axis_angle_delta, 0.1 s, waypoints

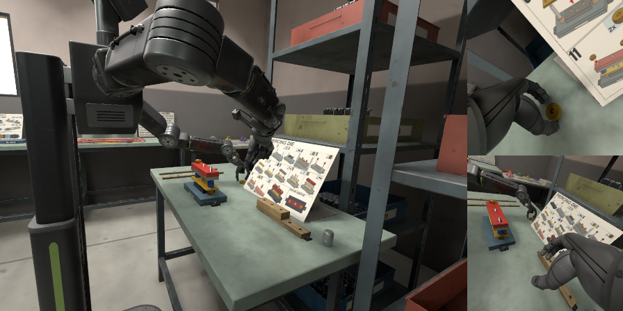R 423 -259 230, -21 31 -93, 82 57 0, 40, tips 12 13 105, 20 65 106, 5 66 106, -8 34 55, -17 33 50. L 670 186 29, 0 0 -100, -100 -3 0, 43, tips 12 -11 104, 20 -67 105, 6 -67 105, -9 -34 55, -18 -32 50. Base. Camera 43 -835 372, 48 86 -18, 88 -48 4

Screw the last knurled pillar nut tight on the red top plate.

right position: 0.0 0.0 0.0; gripper: 4.0; thumb: 0.0 -0.1 0.0; little: 0.0 0.0 0.0
left position: -0.1 -0.2 -1.4; rotation: -0.08 -0.24 -0.97 0.5; gripper: 4.3; thumb: 0.0 0.1 0.0; index: 0.0 -0.1 0.0; middle: -0.1 0.0 0.0; ring: 0.0 0.0 -0.1; little: 0.0 0.0 0.0
base: 0.0 0.0 0.0
